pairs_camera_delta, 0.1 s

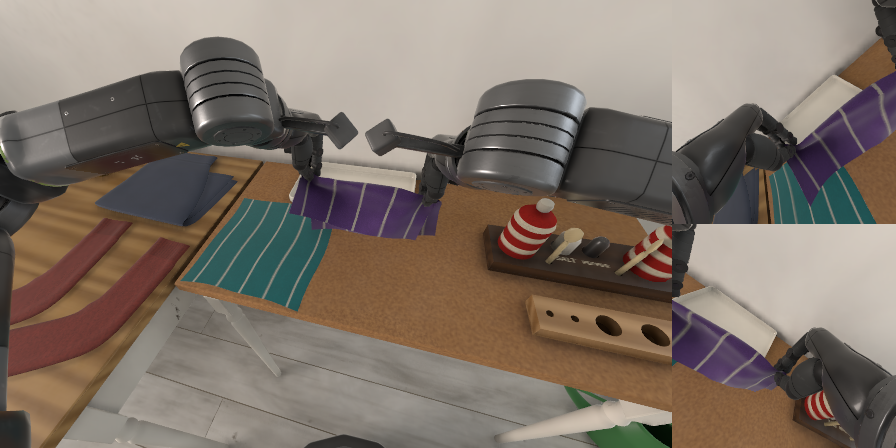R 146 -48 427, 1 53 85, 20 -83 52, 0, tips 15 35 123, 22 46 124, 6 53 122, -10 43 56, -22 42 51. L -47 -92 457, 1 52 85, -32 81 -49, 0, tips 19 -38 124, 28 -50 126, 6 -44 124, -10 -43 56, -22 -42 51. Base. Head 12 36. Camera 452, -4 -68 -73

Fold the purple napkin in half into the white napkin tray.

R: position x=-15 y=-11 z=+14 rotation rx=+4.2 ry=+0.4 rz=+0.1 thumb thumb_x=+3 thumb_y=+23 thumb_z=-9 index index_x=-3 index_y=-13 index_z=-6 middle middle_x=+0 middle_y=-5 middle_z=-2 ring ring_x=+0 ring_y=-1 ring_z=+0 little little_x=+1 little_y=-1 little_z=+1 | L: position x=-16 y=-12 z=+11 rotation rx=+3.9 ry=+0.4 rz=-0.5 thumb thumb_x=-1 thumb_y=-26 thumb_z=-12 index index_x=-8 index_y=+15 index_z=-6 middle middle_x=-2 middle_y=+10 middle_z=-6 ring ring_x=+0 ring_y=+0 ring_z=+0 little little_x=+0 little_y=+0 little_z=+0 | base forward=+0 left=+0 turn_left=+0.0 | head pan=-0.1 tilt=+0.0
